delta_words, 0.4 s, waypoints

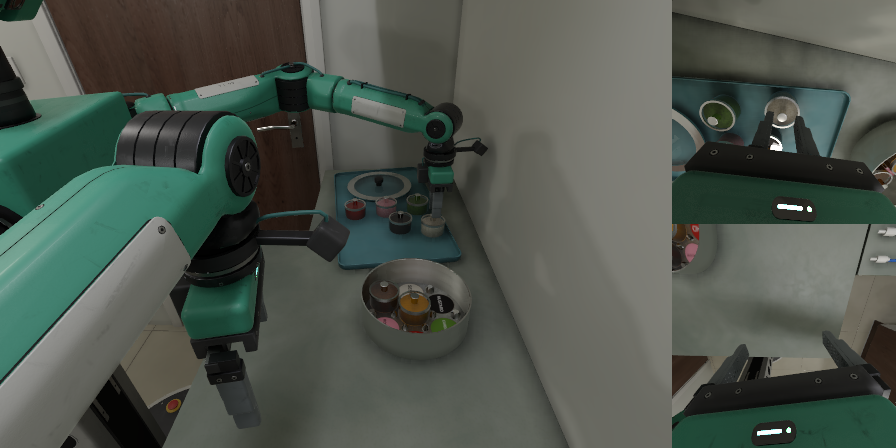R -107 299 233, 0 100 0, 12 0 -99, 110. L 205 452 751, 0 100 1, -8 1 -100, 31. Base. Camera 1376, -4 54 84, 100 8 0

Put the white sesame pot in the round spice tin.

R right 0 L down 17 away 3 B500500500
